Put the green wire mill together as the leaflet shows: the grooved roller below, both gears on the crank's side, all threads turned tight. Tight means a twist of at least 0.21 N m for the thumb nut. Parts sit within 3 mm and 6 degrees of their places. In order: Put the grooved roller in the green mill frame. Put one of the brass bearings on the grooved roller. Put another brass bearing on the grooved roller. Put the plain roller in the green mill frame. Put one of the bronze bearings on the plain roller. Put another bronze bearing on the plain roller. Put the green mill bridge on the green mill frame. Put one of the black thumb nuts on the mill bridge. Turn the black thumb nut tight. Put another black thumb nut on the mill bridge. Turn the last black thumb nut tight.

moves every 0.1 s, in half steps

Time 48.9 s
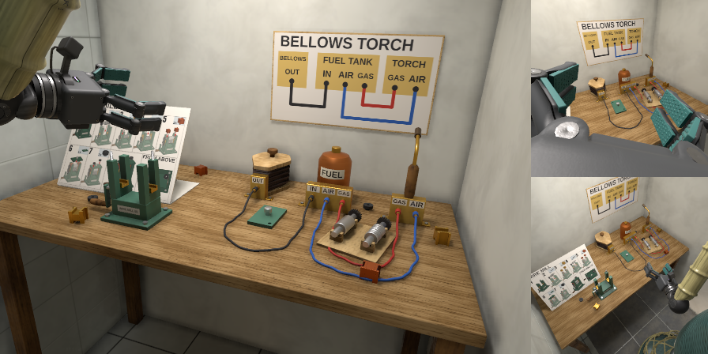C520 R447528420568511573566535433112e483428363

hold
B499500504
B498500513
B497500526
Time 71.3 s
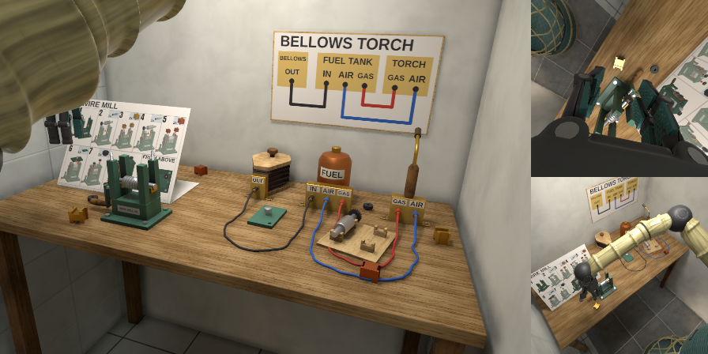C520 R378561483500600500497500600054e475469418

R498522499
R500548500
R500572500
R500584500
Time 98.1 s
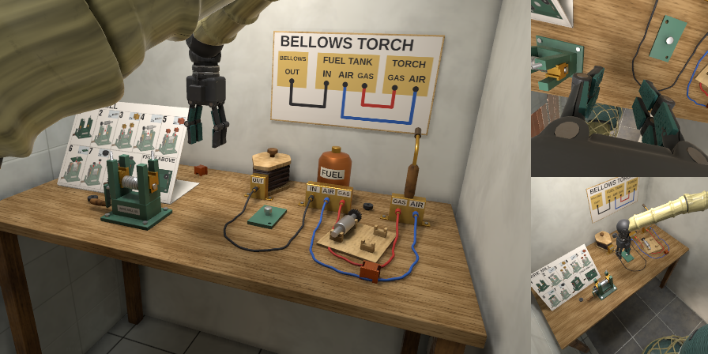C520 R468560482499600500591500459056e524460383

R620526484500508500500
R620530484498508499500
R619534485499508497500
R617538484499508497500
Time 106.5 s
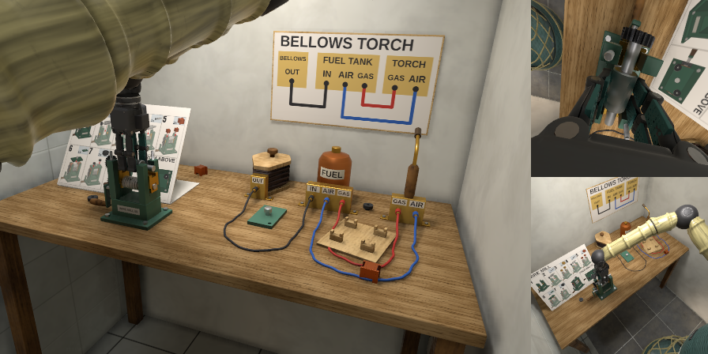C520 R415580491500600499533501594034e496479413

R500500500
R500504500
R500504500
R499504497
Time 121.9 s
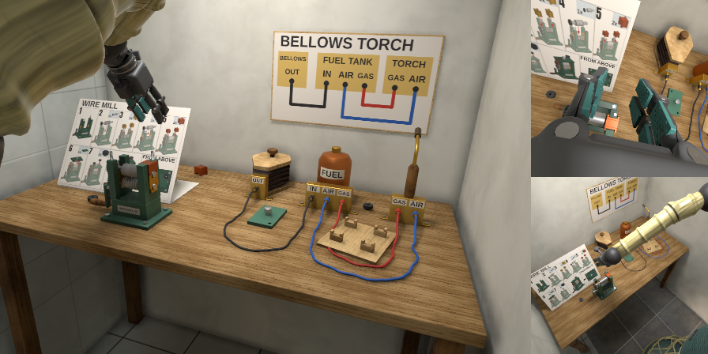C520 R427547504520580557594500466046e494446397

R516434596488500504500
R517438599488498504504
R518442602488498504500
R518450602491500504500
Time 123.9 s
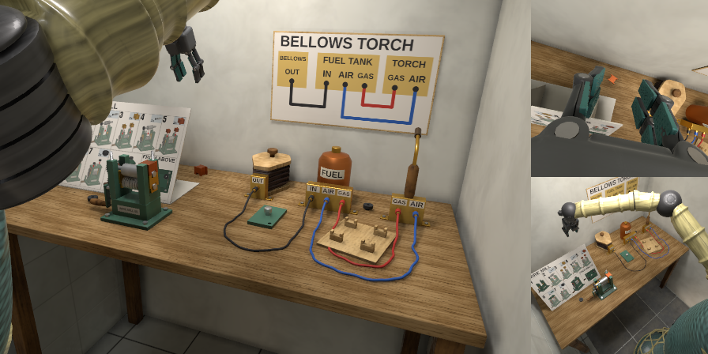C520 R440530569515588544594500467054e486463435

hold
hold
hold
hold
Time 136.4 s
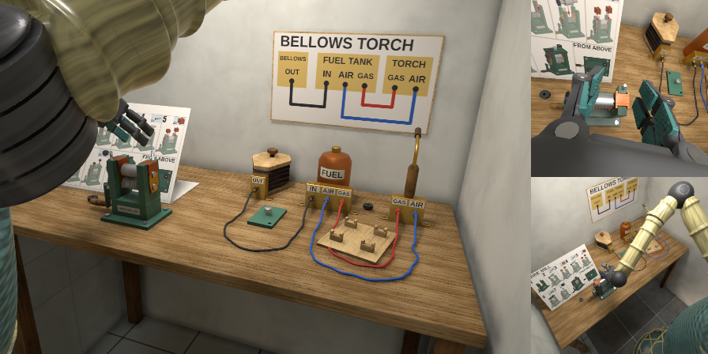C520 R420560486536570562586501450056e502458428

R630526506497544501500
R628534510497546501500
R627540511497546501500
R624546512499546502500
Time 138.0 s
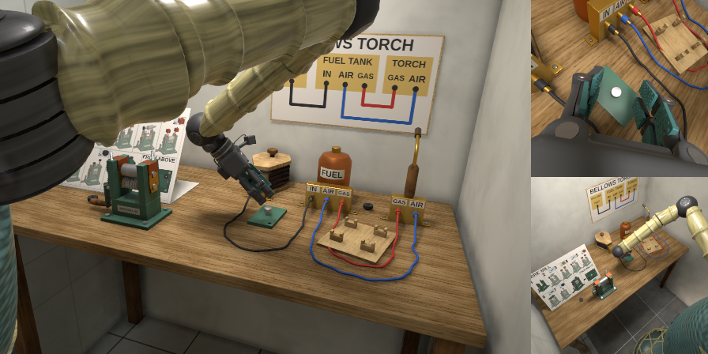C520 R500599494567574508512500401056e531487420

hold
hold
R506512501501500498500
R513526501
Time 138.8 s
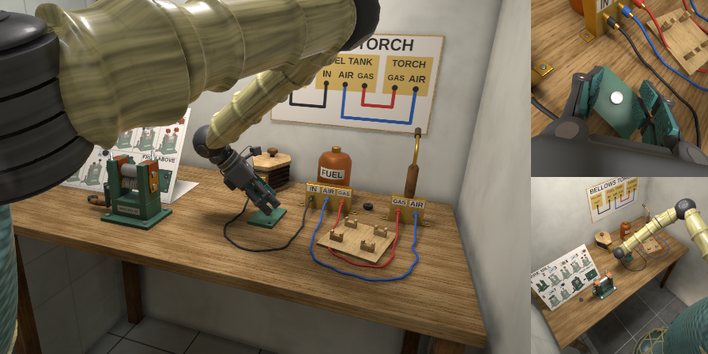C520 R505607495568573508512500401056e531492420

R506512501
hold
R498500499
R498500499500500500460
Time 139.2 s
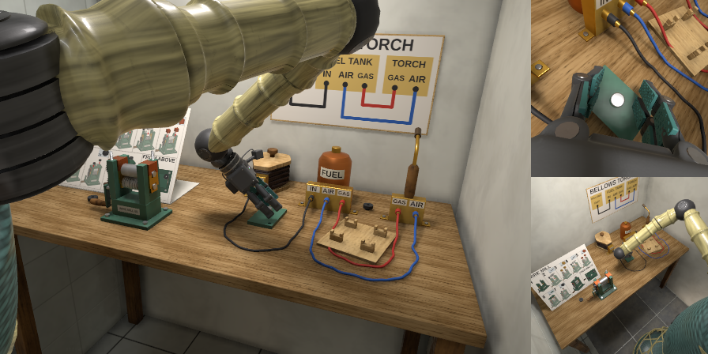C520 R506609495568573508512500401056e532493421

R498500499500500500460
R500500500500500500460
R500500500500500500468
hold
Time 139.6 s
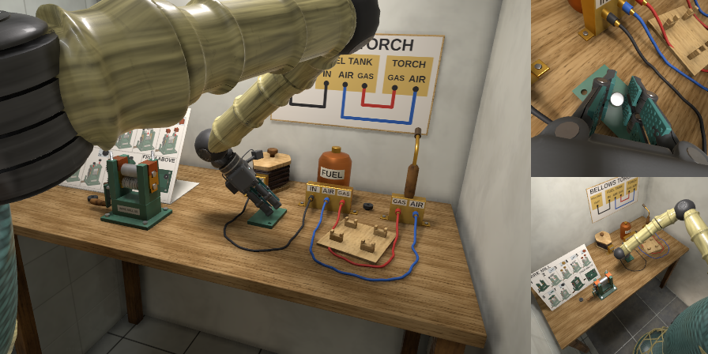C520 R506609495568573508512500401022e532493421

hold
hold
hold
R491468499501494498500e506484490
R478436498501482498500
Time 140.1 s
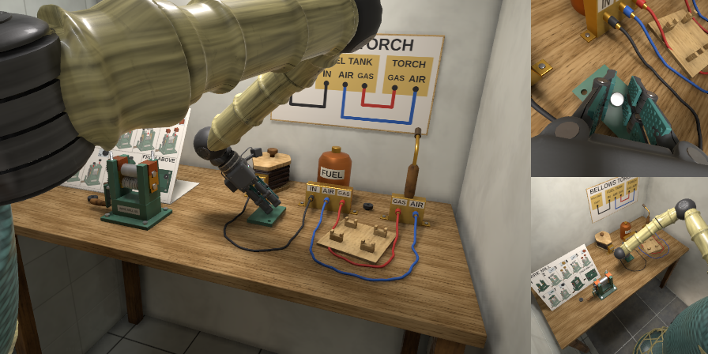C520 R505606495568573511516500401022e532492420

R450408498500464500500
R420398493500448500500
R408404493500436500500
R412418495500432500500
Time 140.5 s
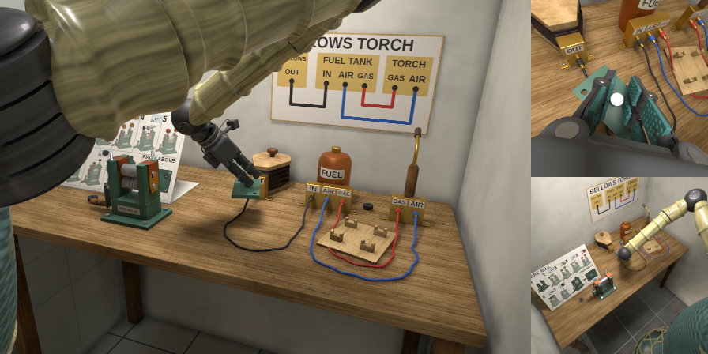C520 R488586494557573538555500416022e534477413

R417428494500432500500
R419432495500430500500
R416434496500430500500
R415436498500430500500
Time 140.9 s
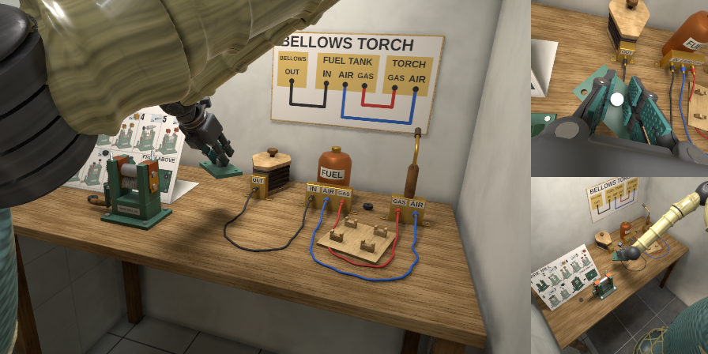C520 R470572492530573561589500455022e537466403

R410436497500430500500
R405436499500430500500
R393438498500434500500
R391442499500442500500
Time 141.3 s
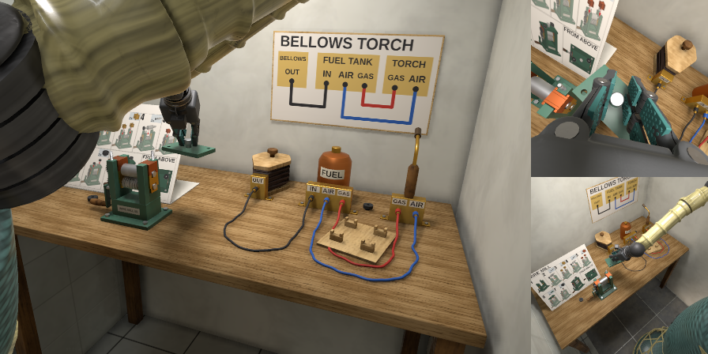C520 R449559492497573568600500504022e538458396

R408458501501460498500
R433476502500480500500
R467490501500492500500
R490496501
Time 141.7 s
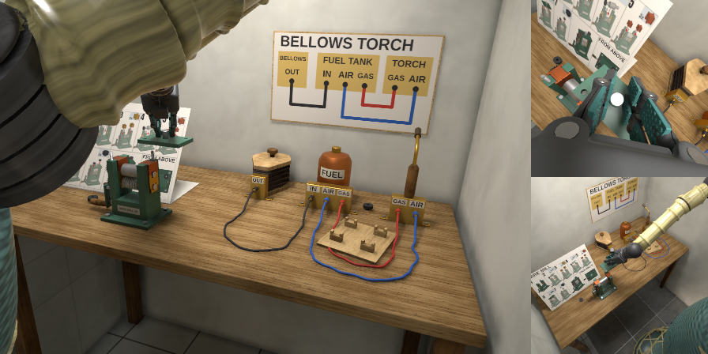C520 R437556492488573567598499518022e533452398

R500496500502500501500
hold
hold
R477496500
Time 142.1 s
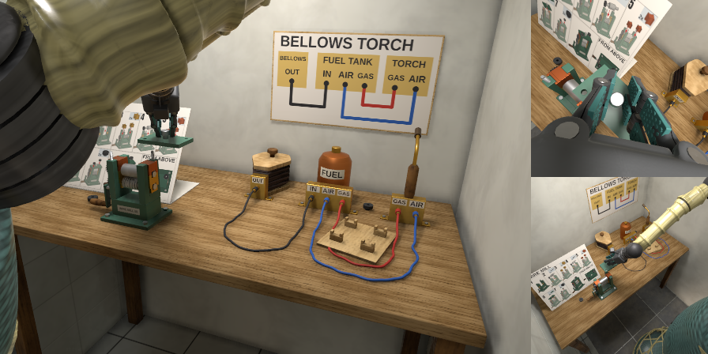C520 R437556492488573567598500518022e533453398

R454496498
R437498499
R430502500499500502500
R431506498
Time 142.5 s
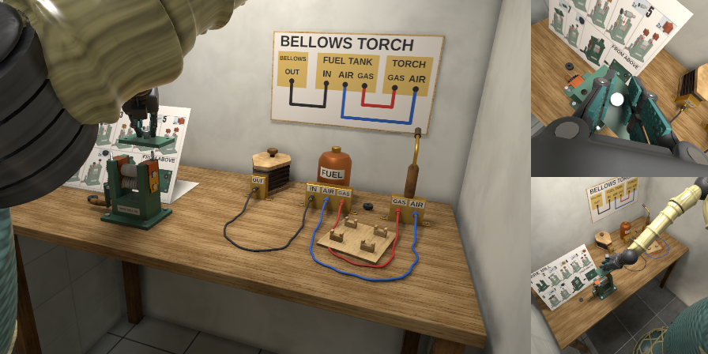C520 R423556492488573567598500518022e525452407

R438512498
R454516498
R473518498
R489508498
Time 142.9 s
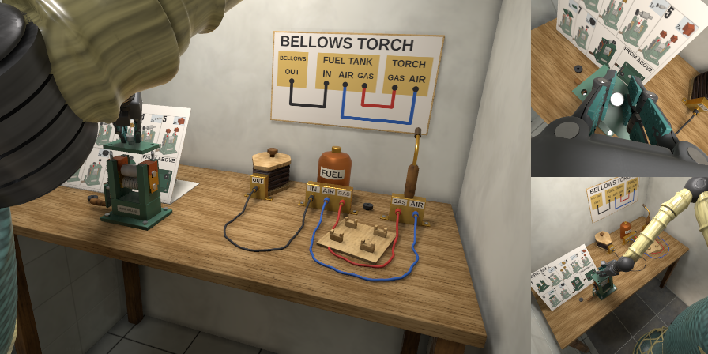C520 R415561492487573567598501518022e518455415

R499500497
hold
hold
hold
R499500497
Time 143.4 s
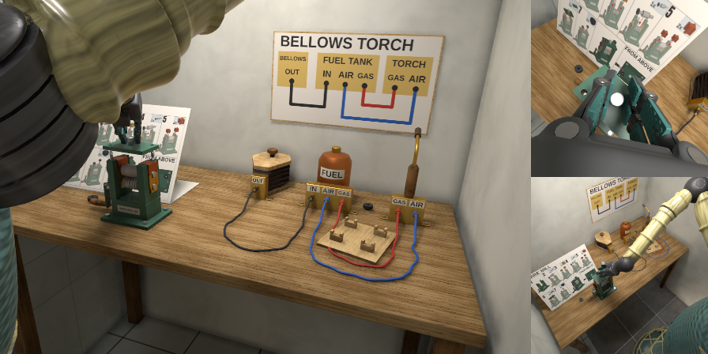C520 R415561492487573567598501518022e518455415

R499504497
R499506497
R498506499
R498506499
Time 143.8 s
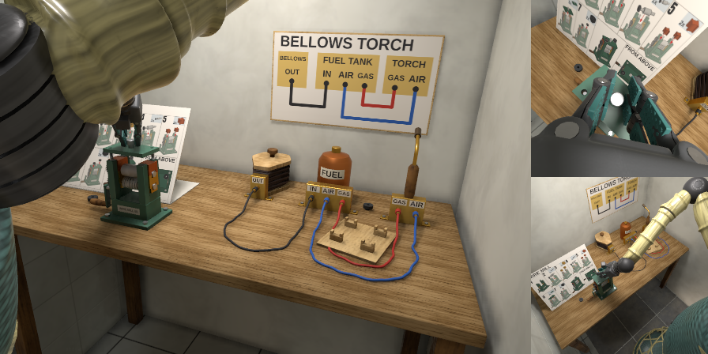C520 R415563492487573567598501518022e518457416

R499504497
R499504497
R501506498
R500508500
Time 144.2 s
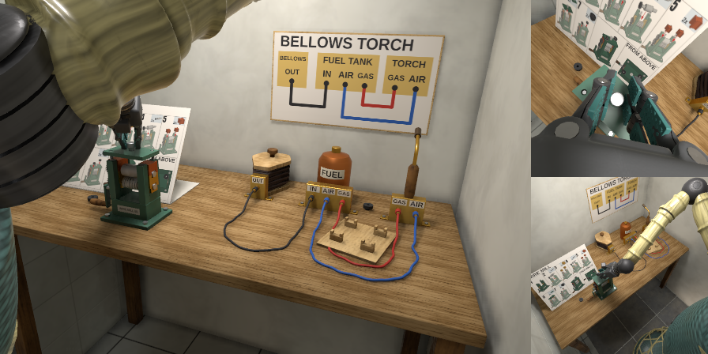C520 R415565492487573567598501518022e518458417

R498506499
R499506497
R499506497
R499506497
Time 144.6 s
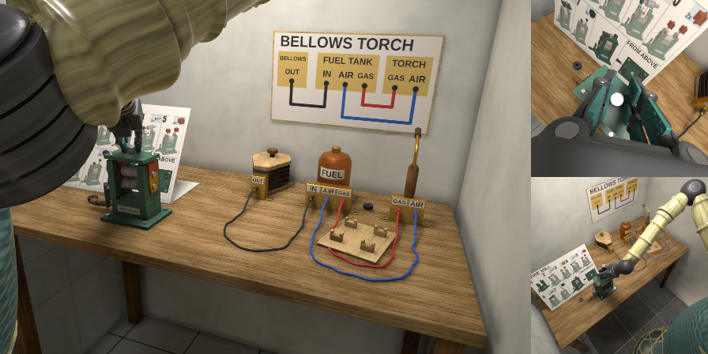C520 R415567492487573567598501518022e518460418

R499506497
R499506497
R499504497
R498496499
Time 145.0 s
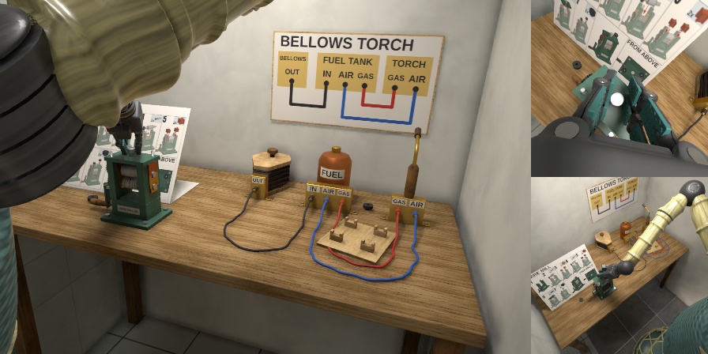C520 R415568492487573567598501518022e518461419

hold
hold
hold
R501496498
hold
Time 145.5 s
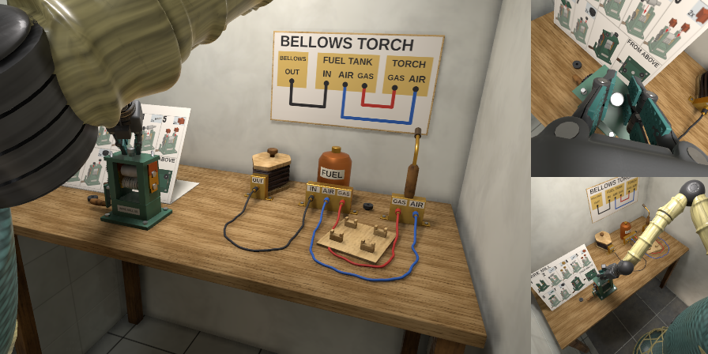C520 R415568492487573567598501518022e518461419

R500500500500500500519
hold
hold
hold
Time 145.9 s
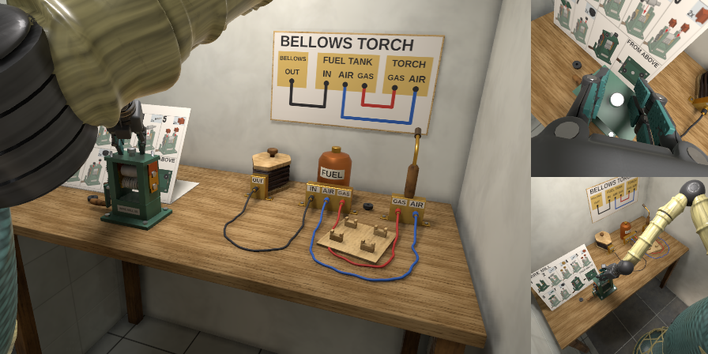C520 R415568492487573567598501518041e518461419

R499500497
R501480491498500499500
R501452482497498498500
R490436482490494497500
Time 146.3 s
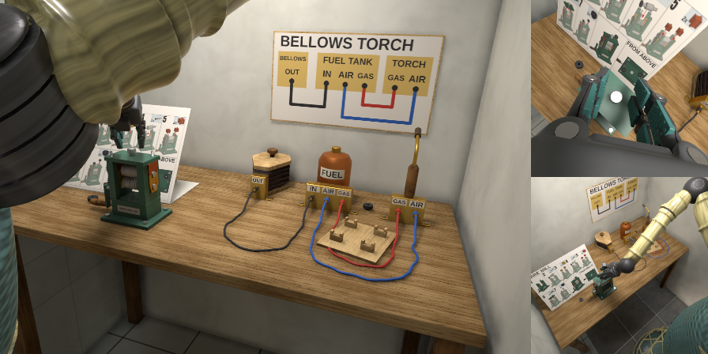C520 R415562489487575565598500519041e518456416

R473436491483488497500
R450464514475482494500
R429502536468478490505e413466536
R421534550465476488500e408508566
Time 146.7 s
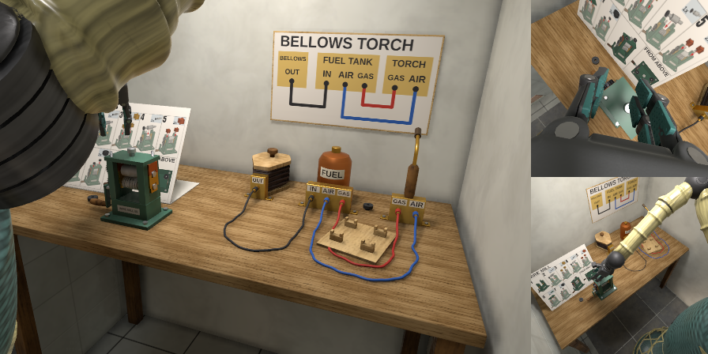C520 R403557494484587547594500533046e505444416

R423554554463472484506e420552585
R427568554460468481500
R429582555457466479500
R428594552461468479500
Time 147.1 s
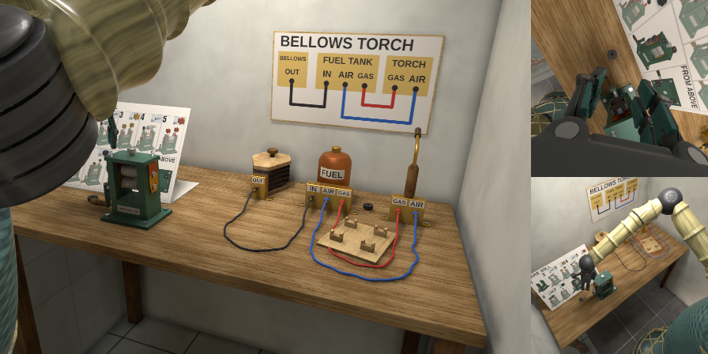C520 R387573506490598515584500554051e487460436

R432600547467472478500
R445606541478480482500
R457610532492488490500
R473598521498494496500
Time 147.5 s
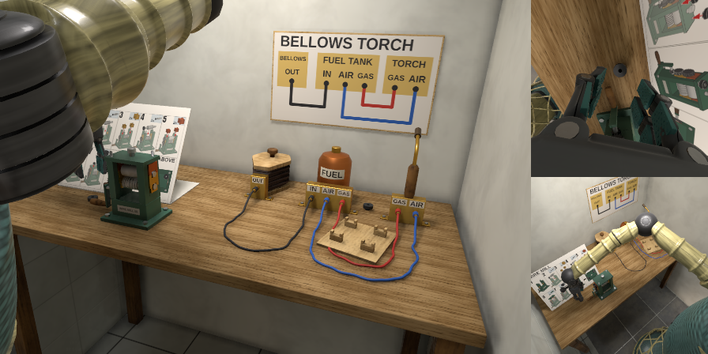C520 R375596514500600499576501565051e465484451

R489574510
R500542504
R502514501
R502500501
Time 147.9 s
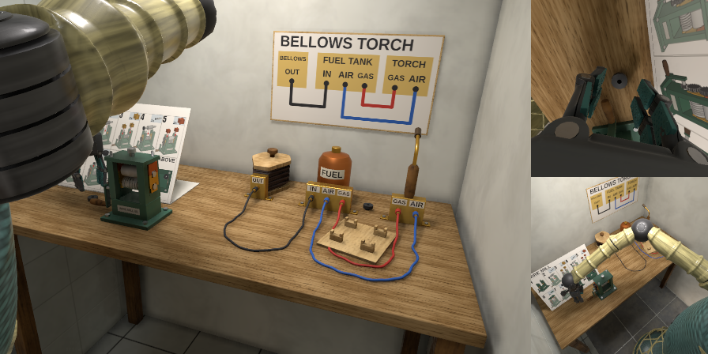C520 R374604515500600499576500565051e461492453

R500500500503500499500
R500500500
hold
R501514498
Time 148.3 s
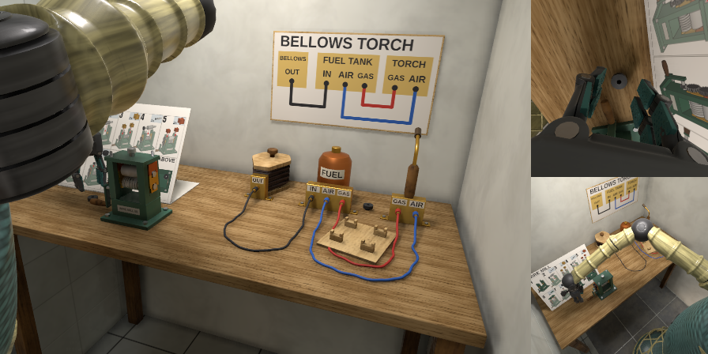C520 R374604515500600500576499565051e461491453

R502534497
R501546498
R500544500
R500528500502502501500
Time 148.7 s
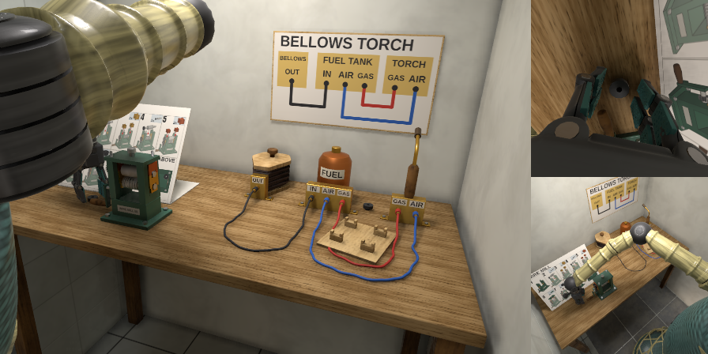C520 R374613515500600500576500565051e460496454

hold
R501500498500500500500
R501498498500500500468
R500500500
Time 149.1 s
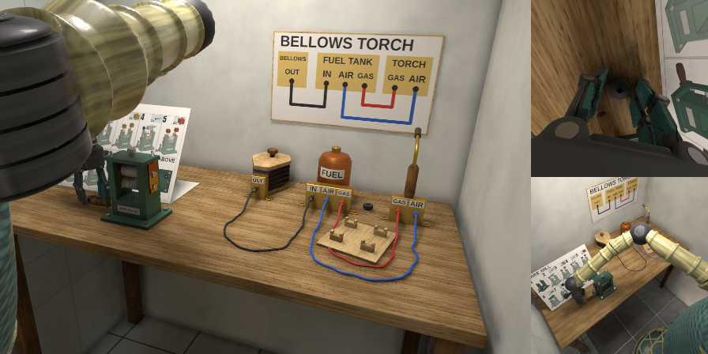C520 R375614515500600500576500565046e461497454

hold
hold
hold
hold
R498472499
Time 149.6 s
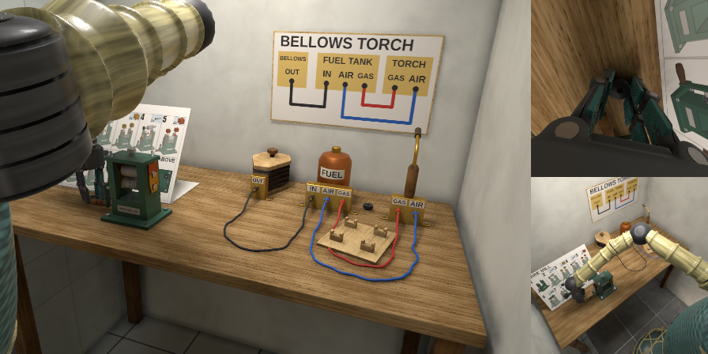C520 R375613515500600500576500565027e460497454

R500442500500496500500
R505412499500482500500
R511398493500466500500
R524396491498450499500
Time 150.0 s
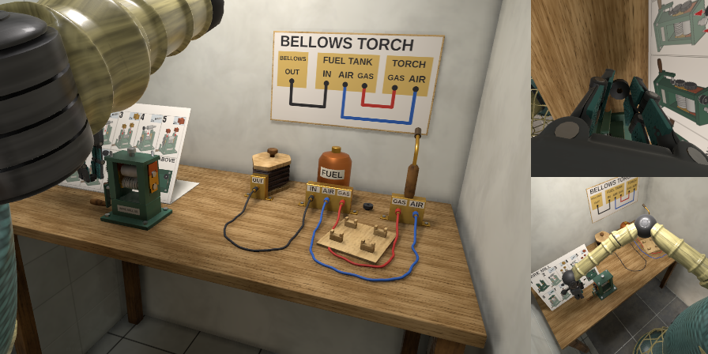C520 R376594514500600501563499577027e465487451

R536402487498438499500
R544412485498434499500e559458475
R551424482498434499500e560464474
R554434481498434499500
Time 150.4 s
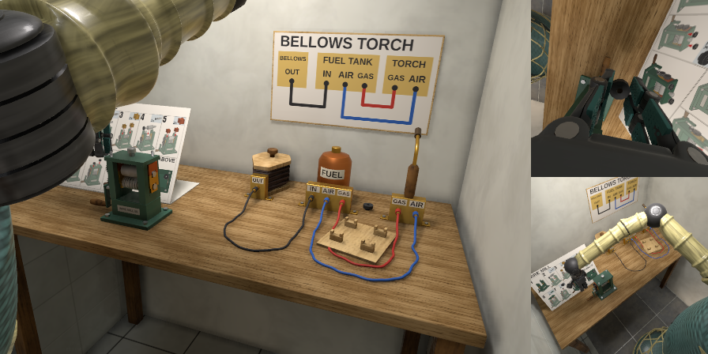C520 R386576510500600501519499598027e478478446

R556442480497434501500
R562446479498434499500
R566450477498434499500
R568454473498434499500
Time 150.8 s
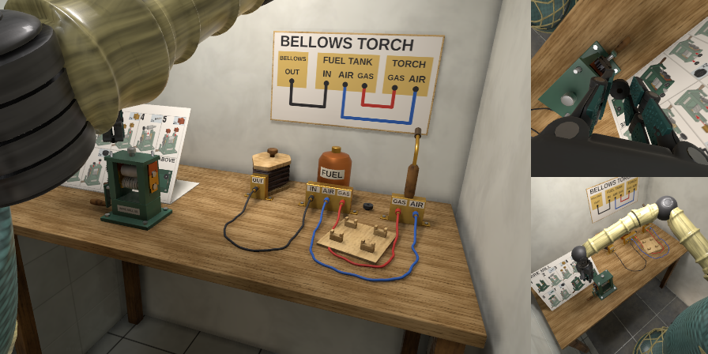C520 R400564505500600501469499595027e494474439

R573458472498434499500
R583462471500434500500
R591468469498436499500
R596484465498444499500
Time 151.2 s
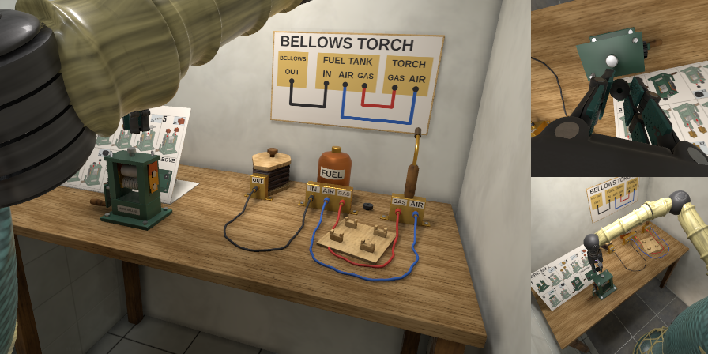C520 R419556499500600501428499569027e512474430

R591502466498454499500
R559524480498472499500
R523536493
R502526501
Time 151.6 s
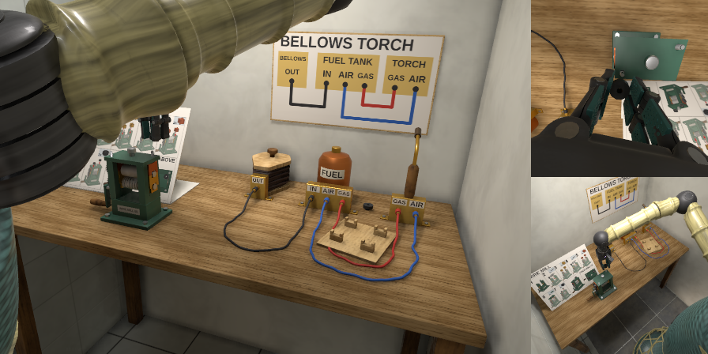C520 R430561495500600500417500556027e523477423

R497510501
R499500497
hold
hold
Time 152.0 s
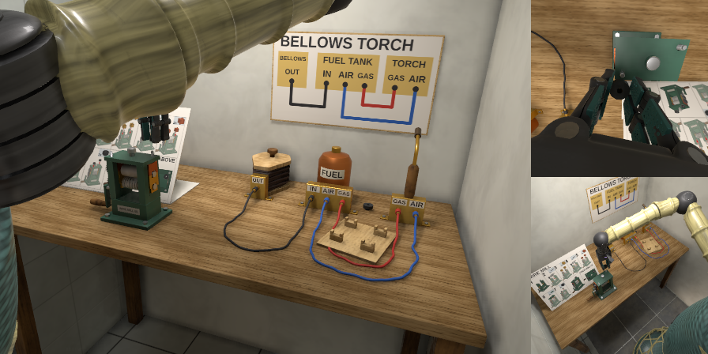C520 R430561495500600500417500556027e523478423

hold
hold
R500500500
hold
hold
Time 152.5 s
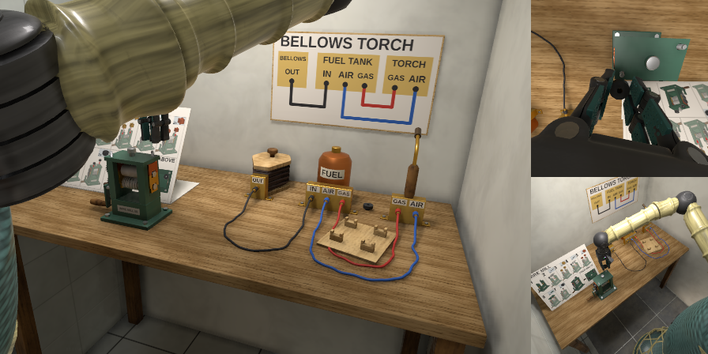C520 R430562495500600500417500556027e523478423

R497500501
hold
R498502499
R498502496
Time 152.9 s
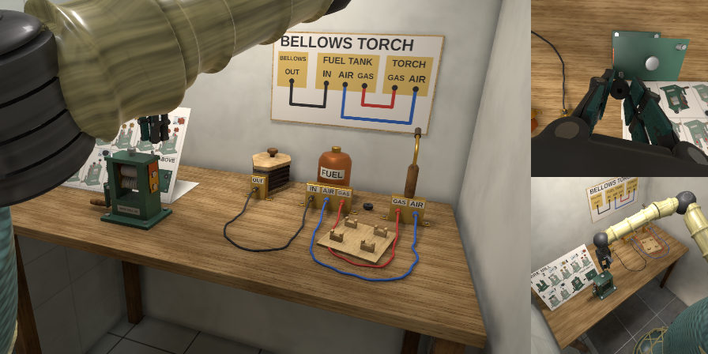C520 R429562495500600500417500556027e523478423

R495504492
R495504492
R494506494
R496506495
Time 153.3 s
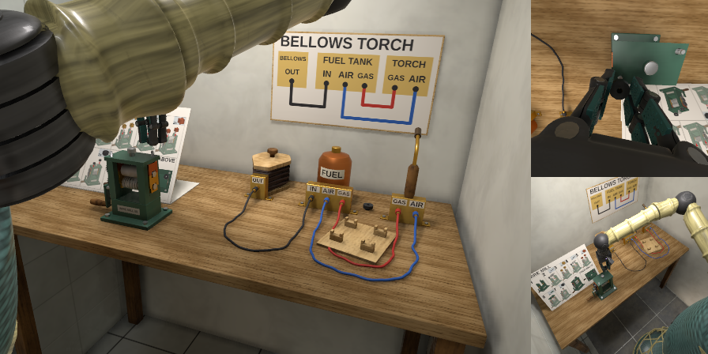C520 R428563494500600500417500556027e523478423

R496506495
R498506496
R497508498
R497508498
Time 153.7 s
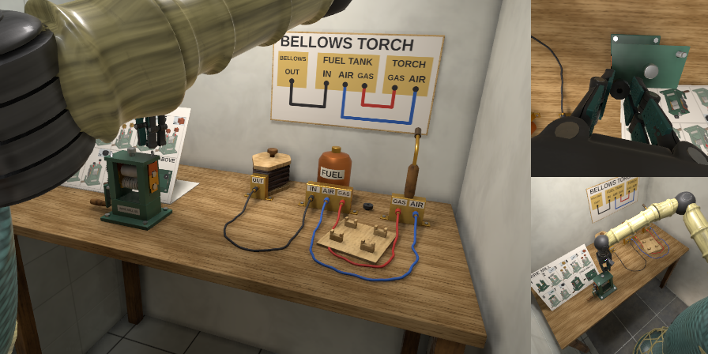C520 R428565493500600500417500556027e522478424

R498508499
R498508499
R498508499
R498508499
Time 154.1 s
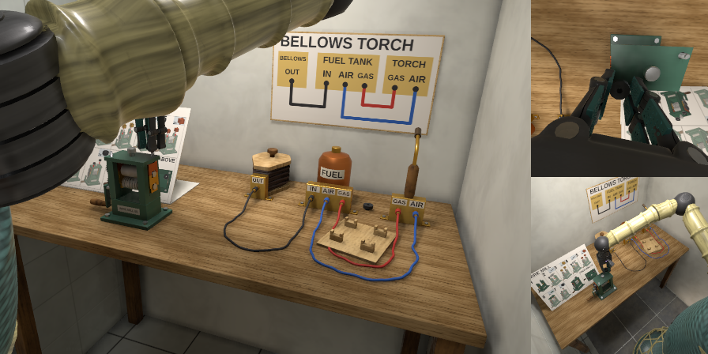C520 R428567493500600500417500556027e522479424

R500508500
R500510500
R500510500
R498508499
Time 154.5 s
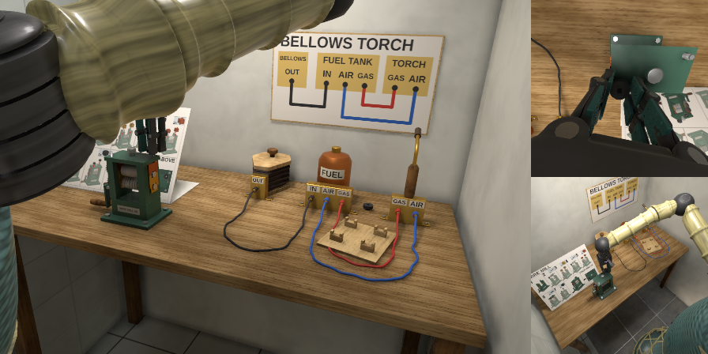C520 R428569493500600500417500556027e522480424

R498506499
hold
hold
R498506499499524502500
R498506499499550502500
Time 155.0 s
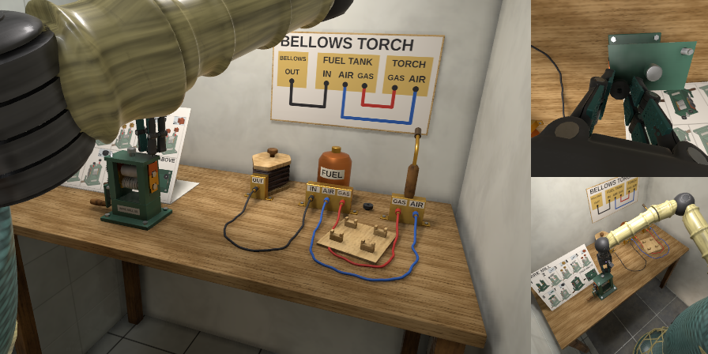C520 R428569493499600500425500566027e522480424

R498506499500576500500
R497504501500596500500
R497504501500604500500
R497504501500606500500
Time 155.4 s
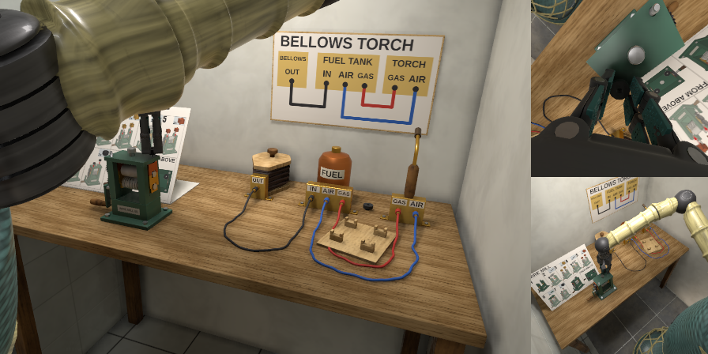C520 R428569493500600500486500599027e520475424

R497504501500606500500
R497504501500606500500
R497504501499608502500e489478498
R497504501499606502500
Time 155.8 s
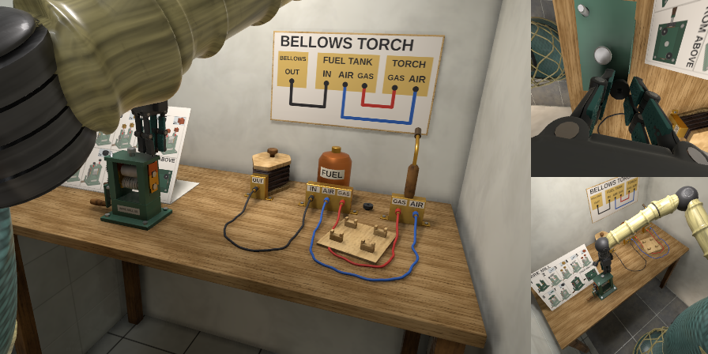C520 R428569493499600500561500579027e517469424

R497504501500588500500
R497504501500560500500
R496504502499542502500
R496504502500536500500
